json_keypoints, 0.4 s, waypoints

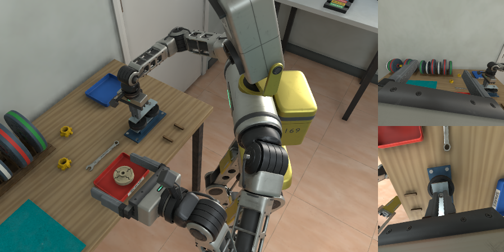R 440 -208 108, 0 0 -100, 85 -53 0, 12. L 393 306 500, 84 -53 -7, -53 -81 -24, 110. Base. Camera 257 646 1069, -2 -63 -77, -100 4 0
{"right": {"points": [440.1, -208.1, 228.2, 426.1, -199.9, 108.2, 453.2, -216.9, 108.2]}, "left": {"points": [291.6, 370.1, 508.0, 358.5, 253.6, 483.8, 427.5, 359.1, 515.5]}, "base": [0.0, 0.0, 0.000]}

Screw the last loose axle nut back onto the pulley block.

{"right": {"points": [440.8, -207.6, 228.1, 439.1, -198.0, 108.1, 442.1, -217.8, 108.1]}, "left": {"points": [291.7, 370.4, 507.9, 358.5, 253.9, 483.7, 427.5, 359.4, 515.4]}, "base": [-0.1, 0.0, 0.000]}
